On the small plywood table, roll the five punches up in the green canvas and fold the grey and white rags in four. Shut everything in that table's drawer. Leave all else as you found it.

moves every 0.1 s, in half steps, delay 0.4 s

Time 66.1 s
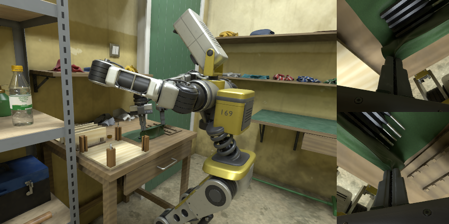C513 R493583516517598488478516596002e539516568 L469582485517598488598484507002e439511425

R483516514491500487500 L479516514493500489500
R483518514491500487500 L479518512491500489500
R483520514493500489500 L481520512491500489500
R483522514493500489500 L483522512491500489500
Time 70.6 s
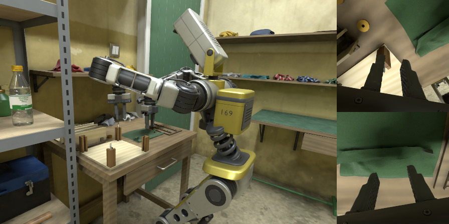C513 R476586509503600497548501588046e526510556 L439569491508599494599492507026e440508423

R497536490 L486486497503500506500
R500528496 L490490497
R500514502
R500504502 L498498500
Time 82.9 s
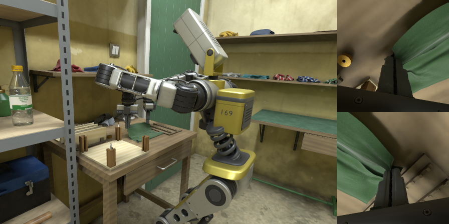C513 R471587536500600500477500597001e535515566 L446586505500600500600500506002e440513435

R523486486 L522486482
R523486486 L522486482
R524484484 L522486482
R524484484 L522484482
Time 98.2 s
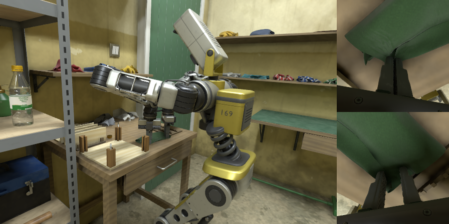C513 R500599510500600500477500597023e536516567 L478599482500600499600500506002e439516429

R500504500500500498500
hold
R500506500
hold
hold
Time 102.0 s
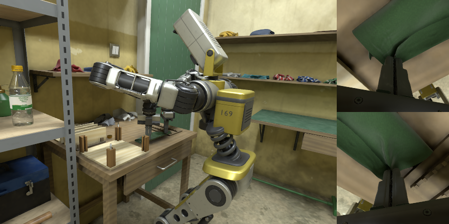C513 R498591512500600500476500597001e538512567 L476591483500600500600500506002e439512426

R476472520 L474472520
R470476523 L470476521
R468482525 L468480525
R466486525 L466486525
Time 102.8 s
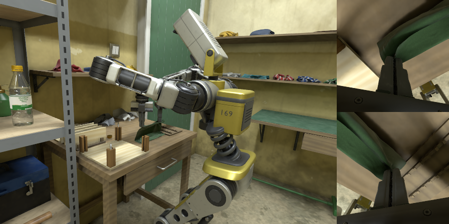C513 R487579520501600500476500597001e540508567 L465578491501600500600499506002e440508425

R468512523495500493500 L468514523495500491500
R470516523495500491500 L470518523495498491500
R472522522493500491500 L472522522493500491500
R474528520493500491500 L474526520493500491500
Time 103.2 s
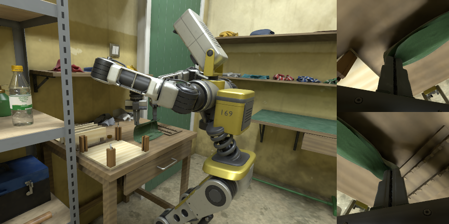C513 R480579526506600497476505597001e536511566 L458579496505600497600495506002e440510429

R476530518493500491500 L476530518493500491500
R476530518493500489500 L476532516493500489500
R478534516495500491500 L478536516495500491500
R483538512497500494500 L483538514495500493500
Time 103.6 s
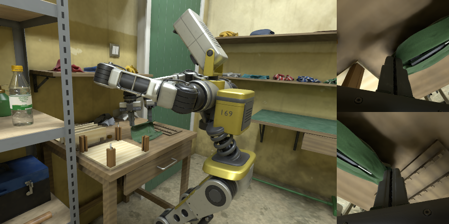C513 R474584530513599491477511597001e532517564 L452584501512599492599488507002e440515435

R487534511496500496500 L487534509496500496500
R489528509 L489528507498500498500
R491522505498500498500 L491522505498500498500
R496516504 L496516504498500498500
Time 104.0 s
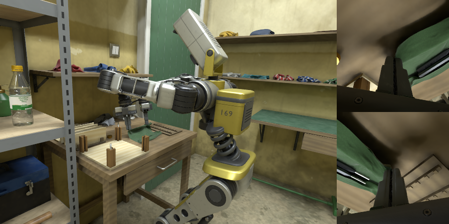C513 R469591534519597487478517596001e527523560 L447591505519597487598482508002e441521442

R498508502 L498508502
hold
hold
hold
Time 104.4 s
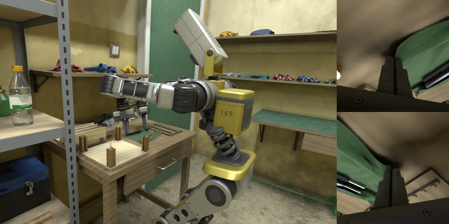C513 R467596535521597485478519596001e524527558 L445596506521597485598480508002e442525444

R500500502500500498522 L500500500500500500522
hold
hold
hold
hold
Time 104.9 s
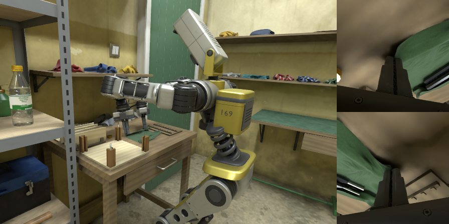C513 R467596535522597486478519596013e524527558 L445596506521597485598480508007e442525445

hold
R498490500500504502520 L500494500
R498478500502506504500 L498488502
R496466500505508507500e511468507 L498480502502500502500
R496458498507510507500 L498476502504500504500
R499460488507516507500 L496470502503500506500
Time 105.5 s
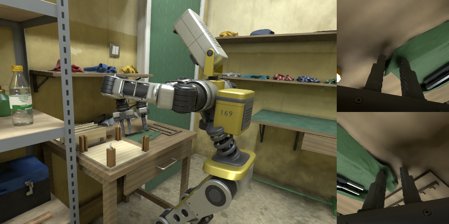C513 R467596535522596486478519596026e524527558 L445596506521597485598480508024e442525444

R504468478507520507500 L494464501503500506500
R511482467507524507500 L492462499503500506500
R516492459508524505500 L492464495504500504500
R518498457506524505500 L491468493504500504500
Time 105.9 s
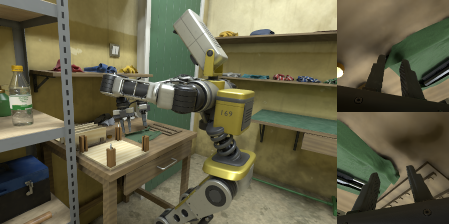C513 R467589535516598488485514598043e526520559 L445592506519597487598482508024e442522443

R516498457506524505500 L489470489503500506500e498474480
R516498455506524505500 L487470485503500506500e496476474
R516498455506524505500 L486472481504500504500e496478474
R516498455506526505500 L484474476504500504500e495484467
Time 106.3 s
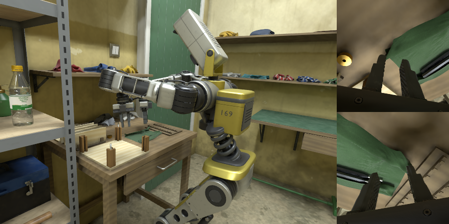C513 R469585527510599492501508600043e528515560 L443584506515598489599486507024e441517440

R516498457506526505500 L486474477503500506500e495486465
R518498457506524505500 L484472476503500506500e497484468
R518498457506524503500 L484472478504500504500e499482468
R518500451504522502500 L484474476504500504500
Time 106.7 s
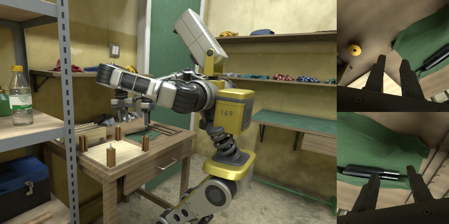C513 R473585518505600494519505598043e528511559 L440578502511599492599490507024e440512434

R523506448504522502500 L486474477504500504500
R527514448502518502500 L486474477503500506500
R527524450500516500500 L486474477503500506500
R519532466 L486476481504500504500
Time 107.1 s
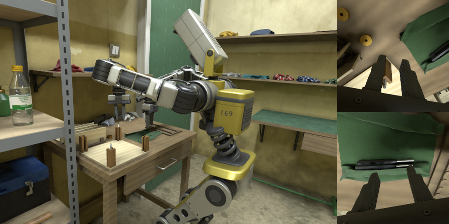C513 R477584508501600498537501593043e526508556 L437572497506600495600494507024e440509427

R510538483 L487480485504500502500
R503534494 L491486489502500502500
R502526498 L495490491
R500516500 L498496496500500502500
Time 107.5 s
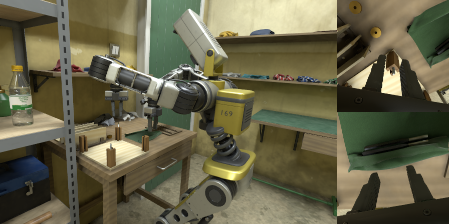C513 R482588497500600499548500588043e522508551 L434566492502600498600498507024e440507421

L500498498
L500500500
hold
R500498502
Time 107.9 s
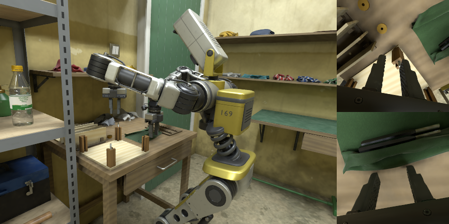C513 R483595496500600499548500587043e520511551 L432563490501600500600499507024e440506418

R498498502
R494498503
R489498505
R487498507
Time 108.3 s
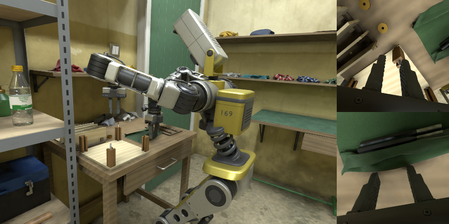C513 R483595496500600499548501588043e520511551 L432563490500600500600500507024e440506418

R485496509
R483494510
R481494510
R481498510
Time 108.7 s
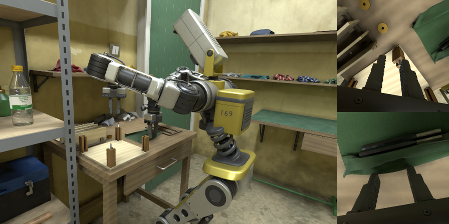C513 R481595497500600499548501588043e520511551 L432563490500600500600500507024e440506418

R481500510
R481500512
R479500512
R479500512
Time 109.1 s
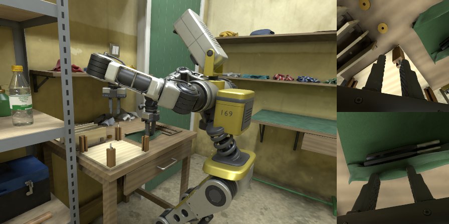C513 R477594499500600499548501588043e520512551 L432563490500600500600500507024e440506418

R481500510
R481500510
R481504510
R481508510
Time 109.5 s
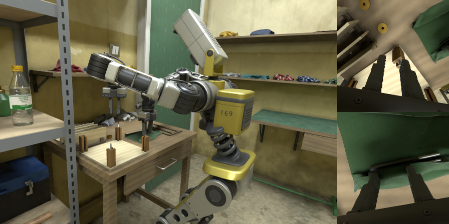C513 R472594502500600499548501588043e520513550 L432563490500600500600500507024e440506418

R483512510
R483512509
R485514509
R485514509
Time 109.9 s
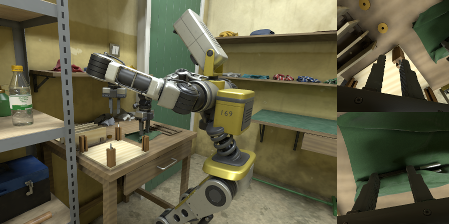C513 R468594504501600499548500588043e519515550 L432563490500600500600500507024e440506418

R485510509
R487504507
R489502505
R494502503
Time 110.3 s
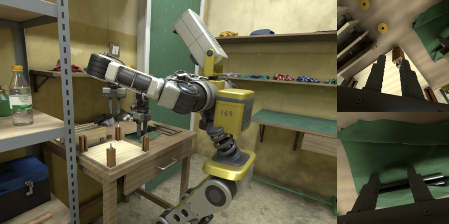C513 R465597506501600499548500588043e518517549 L432563490500600500600500507024e440506418

hold
R498500500
hold
hold
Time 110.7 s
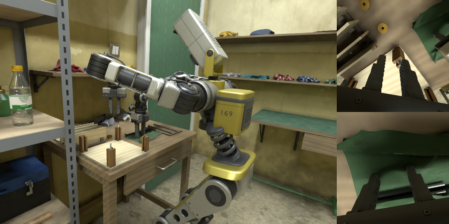C513 R463598507500600499548500588043e517518548 L432563490500600500600500507024e440506418

R496500504
R491500509
R484500517
R478500522
R472502526
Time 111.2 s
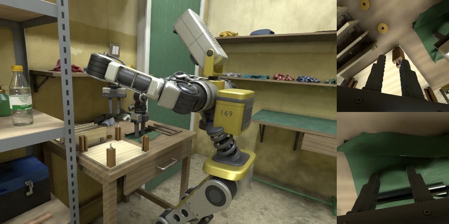C513 R462598508500600499548500588043e517519548 L432563490500600500600500507024e440506418

R467500529
R465500533
R465500533
R465500531
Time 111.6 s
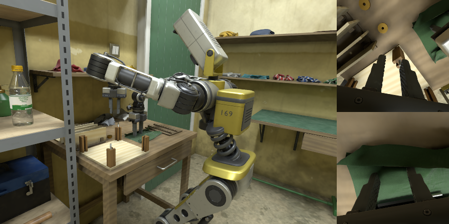C513 R458598512500600499548500588043e516520547 L432563490500600500600500507024e440506418

R463500531
R465498531
R469492529
R476480520
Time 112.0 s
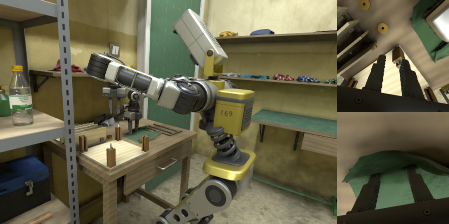C513 R450598519501600499548501588043e514523545 L432563490500600500600500507024e440506418

R485468511
R498464500
R513468489
R526474482
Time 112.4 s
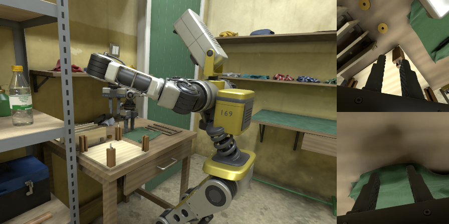C513 R444596525501600499548501588043e512526541 L432563490500600500600500507024e440506418

R532478477
R533480473e516468518
R535482473
R537484473
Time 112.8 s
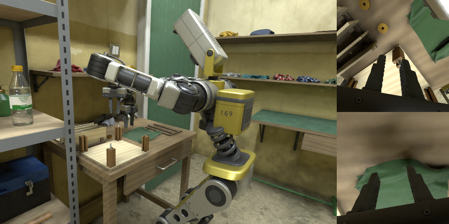C513 R446589523500600499548500588043e513521543 L432563490500600500600500507024e440506418

R535486473
R535492471
R539498471
R539500471
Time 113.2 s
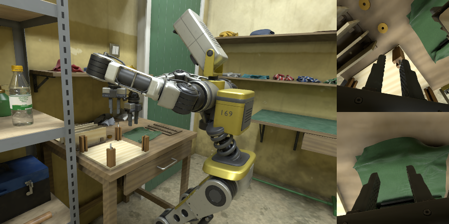C513 R453585517500600499548500588043e517515547 L432563490500600500600500507024e440506418

R539500471
R539500471
R537500473
R532500475
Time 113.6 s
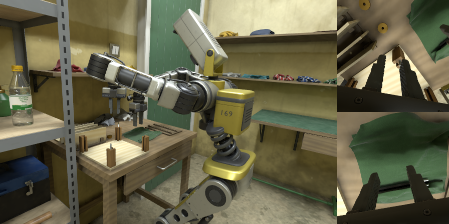C513 R461584511500600499548500587043e520511549 L432563490500600500600500507024e440506418

R526500478
R519500486
R515500489
hold
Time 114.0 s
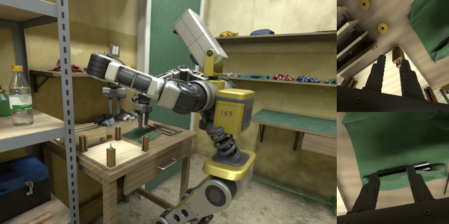C513 R469584505500600499548501588043e521509551 L432563490500600500600500507024e440506418

R502500498
hold
hold
R509504493500500500486
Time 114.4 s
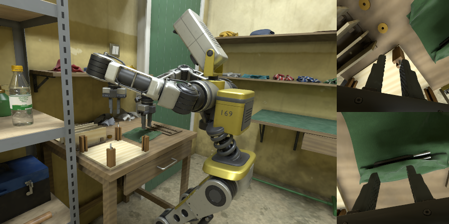C513 R472584503500600499548501588043e522508551 L432563490500600500600500507024e440506418

R520508484
R528512476
R533518473
R526532476
R515542485
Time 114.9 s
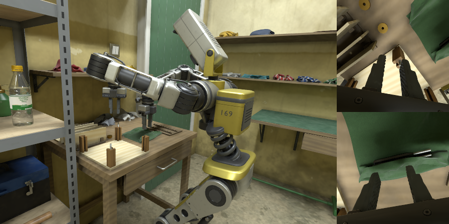C513 R474585501500600499548501588029e522508551 L432563490500600500600500507024e440506418

R507540495
R504530496
R502516500
hold
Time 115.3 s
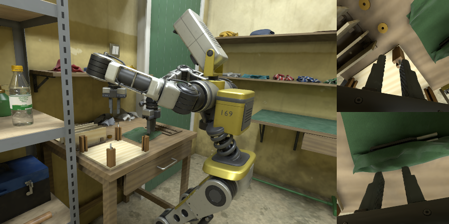C513 R480591497500600499548500588029e520509550 L432563490500600500600500507024e440506418

hold
hold
hold
R498500500
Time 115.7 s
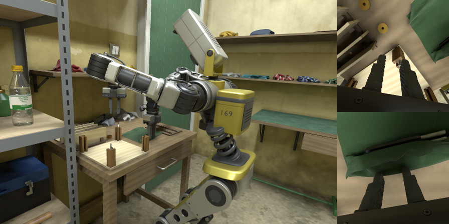C513 R480596496500600499548501588029e519512550 L432563490500600500600500507024e440506418

R496500502
R494500503
R492500503
R489500505
R487500507
R485500507
R487498507
